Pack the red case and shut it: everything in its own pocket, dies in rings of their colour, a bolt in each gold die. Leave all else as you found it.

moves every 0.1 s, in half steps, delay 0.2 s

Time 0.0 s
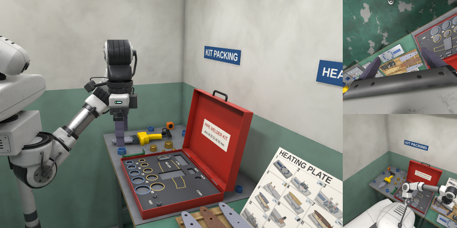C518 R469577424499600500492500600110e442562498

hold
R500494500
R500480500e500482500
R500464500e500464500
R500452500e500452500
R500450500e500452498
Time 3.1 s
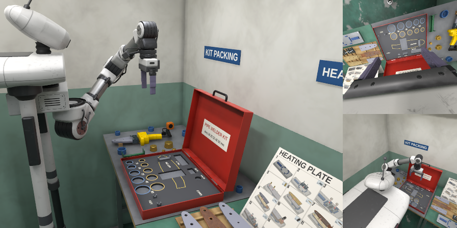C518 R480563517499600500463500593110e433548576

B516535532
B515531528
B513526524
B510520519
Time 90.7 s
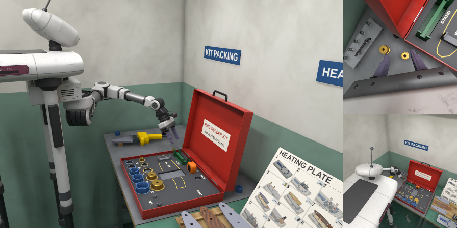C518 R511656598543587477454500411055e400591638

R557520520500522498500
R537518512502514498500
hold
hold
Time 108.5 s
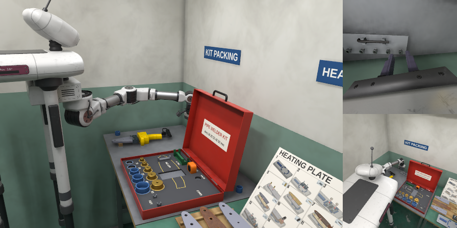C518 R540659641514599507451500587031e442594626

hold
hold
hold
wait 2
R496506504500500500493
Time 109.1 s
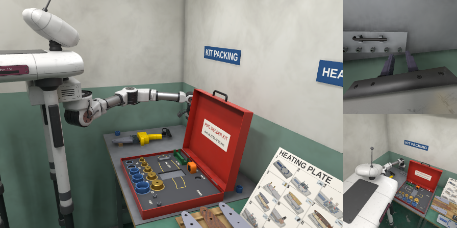C518 R542660641515598508453500588031e443595625

R494514506
R496518506
R498518502
R500522500
R500524500
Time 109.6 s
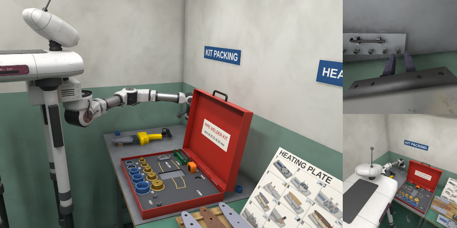C518 R541662642515598508453500588024e443597625

R500516500
hold
hold
R500500500500500500476
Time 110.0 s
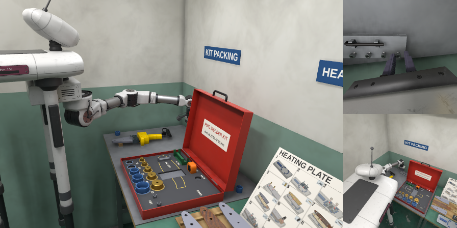C518 R541666642515599508453500588024e443599625

hold
hold
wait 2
R500500500
R500496500
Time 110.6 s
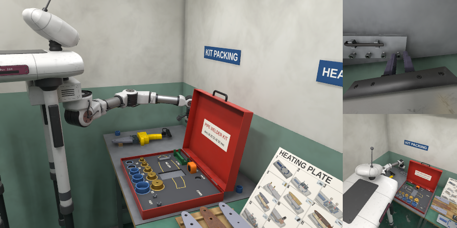C518 R541666642515598508453500588013e443599625

R498480500
R498460500
R492444493
R483438481
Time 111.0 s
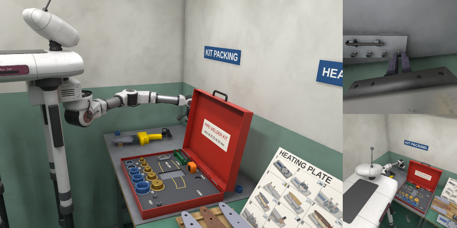C518 R541665642515599508453500588010e443598625

R466442462
R446454441
R433472426
R427484418
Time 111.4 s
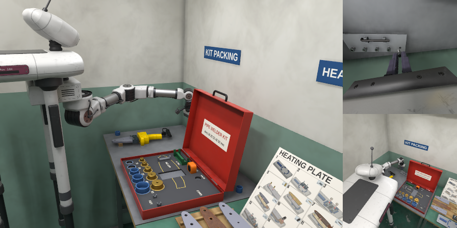C518 R537653638515598509453500588011e438591627

R427496414
R430500410
R436502406
R444502401
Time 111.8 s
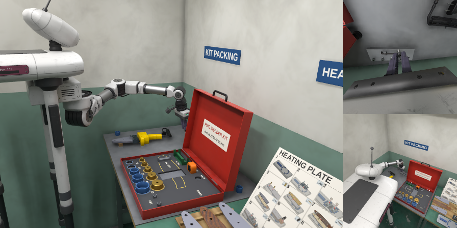C518 R523648623516598509453499588011e424584633

R451502397
R457502392
R463502390498500500500
R467502390e527496490
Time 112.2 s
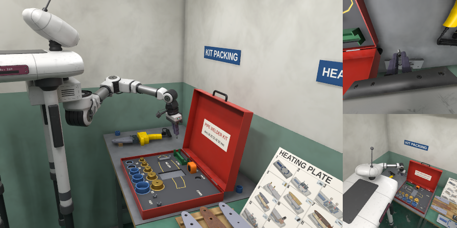C518 R510648603516598509453499588011e418581634

R473502389
R477502387
R479500387
R481500387
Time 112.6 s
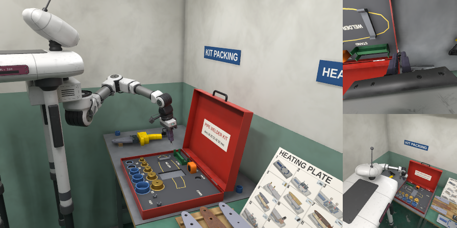C518 R503648581516598509452500588011e423579631

R483500387498500500500
R483500387
R483500387
R483500387
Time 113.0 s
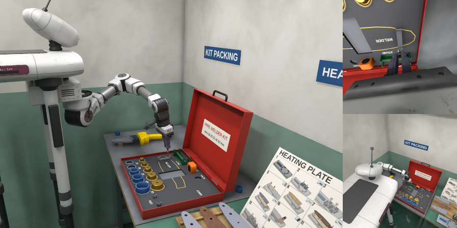C518 R498648557515598509452500588011e437576625

R483500387
R483500389
R483500389
R483500387
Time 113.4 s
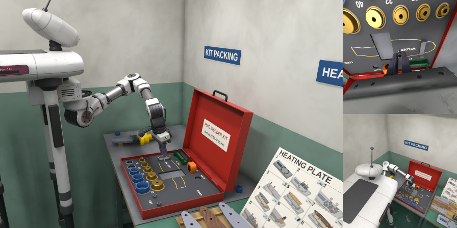C518 R494648534515598509452500588011e453574612

R483502389
R486504397498500500500
R489510419
R491514444
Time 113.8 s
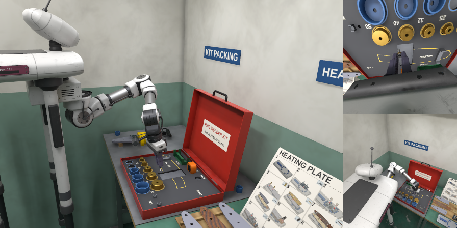C518 R490648511515598509452499588011e468573594

R496510472
R499504490
hold
hold
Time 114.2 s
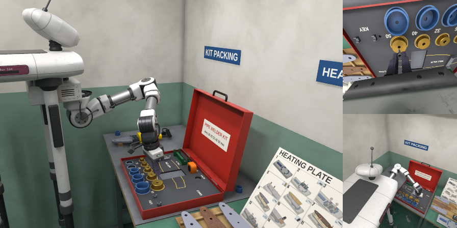C518 R488651499515598509452500588011e474574582

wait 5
R502506504
R504512506
R504516506
R502516502
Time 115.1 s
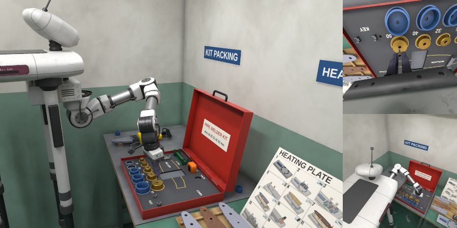C518 R488651499515598508452500588011e474575582

R500518500
R500520500
R500526500
R500534502
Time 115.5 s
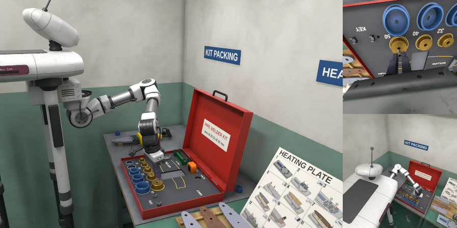C518 R489654499515598508452500588011e475576583

R500540502
R500546504
R500548506
hold
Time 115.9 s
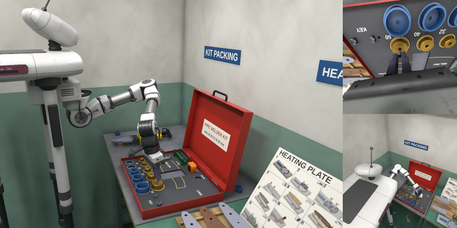C518 R489655499517598508452501588011e475577582

hold
hold
R504526508
R504506506
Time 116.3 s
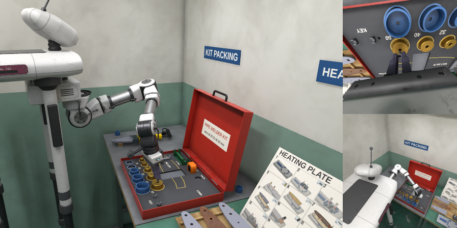C518 R488655499518598508453502588011e475577582

R504490506
R502478506
R500478502
hold
